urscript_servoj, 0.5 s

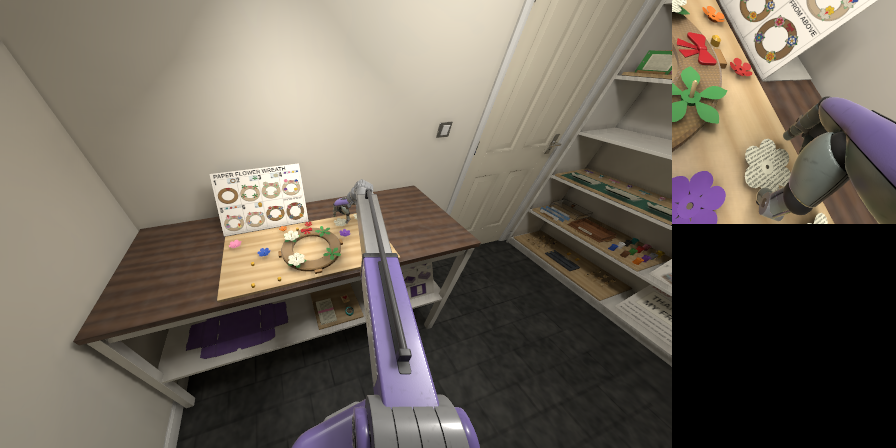R joints 22 91 294 30 -68 -55, 859 -229 57, 0 0 -100, 89 46 0, 39, tips 15 8 122, 15 87 123, 6 36 87, -9 32 78, -18 32 70. Torso joints 593. Base. Camera 36 137 735, 72 -30 -62, -38 -92 0
servoj([0.3902, 1.5898, 0.294, 0.5200, -1.1865, -0.9636])
rq_move(148)
set_thumb([0.015, 0.008, 0.122])
set_index([0.015, 0.087, 0.123])
set_middle([0.006, 0.036, 0.087])
set_ring([-0.009, 0.032, 0.078])
set_little([-0.018, 0.032, 0.070])
set_torso([0.593])
set_base([0.000, 0.000, 0.0000])

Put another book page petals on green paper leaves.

servoj([0.3902, 1.5613, 0.293, 0.5261, -1.1617, -0.9795])
rq_move(147)
set_index([0.015, 0.088, 0.123])
set_middle([0.006, 0.036, 0.086])
